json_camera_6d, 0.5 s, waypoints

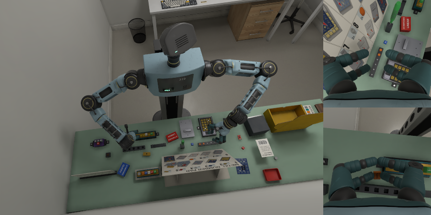R -217 189 1231, -7 -6 100, 97 -22 6, 0, tips 19 -6 108, 19 7 108, -19 14 109, -19 -14 109. L 306 185 1084, -50 61 61, -44 -79 43, 29, tips 19 22 109, 19 -23 109, -19 -22 109, -19 23 109. Base. Camera 2055, -6 -45 -89
{"right": {"position": [-0.217, 0.189, 1.231], "rotation": [-0.218, -0.973, -0.071, 0.973, -0.222, 0.057], "gripper": 0.000, "thumb": [0.019, -0.006, 0.108], "index": [0.019, 0.007, 0.108], "middle": [-0.019, 0.014, 0.109], "ring": [-0.019, -0.014, 0.109]}, "left": {"position": [0.306, 0.185, 1.084], "rotation": [-0.744, 0.055, -0.666, -0.443, -0.787, 0.429], "gripper": 0.029, "thumb": [0.019, 0.022, 0.109], "index": [0.019, -0.023, 0.109], "middle": [-0.019, -0.022, 0.109], "ring": [-0.019, 0.023, 0.109]}, "base": [0.000, 0.000, 0.000]}

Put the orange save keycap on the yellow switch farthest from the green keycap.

{"right": {"position": [-0.184, 0.186, 1.230], "rotation": [0.346, -0.929, -0.131, 0.897, 0.369, -0.244], "gripper": 0.000, "thumb": [0.019, -0.006, 0.107], "index": [0.019, 0.006, 0.107], "middle": [-0.019, 0.011, 0.107], "ring": [-0.019, -0.011, 0.107]}, "left": {"position": [0.306, 0.184, 1.084], "rotation": [-0.743, 0.054, -0.667, -0.443, -0.787, 0.429], "gripper": 0.029, "thumb": [0.019, 0.022, 0.109], "index": [0.019, -0.023, 0.109], "middle": [-0.019, -0.022, 0.109], "ring": [-0.019, 0.022, 0.109]}, "base": [0.000, 0.000, 0.000]}
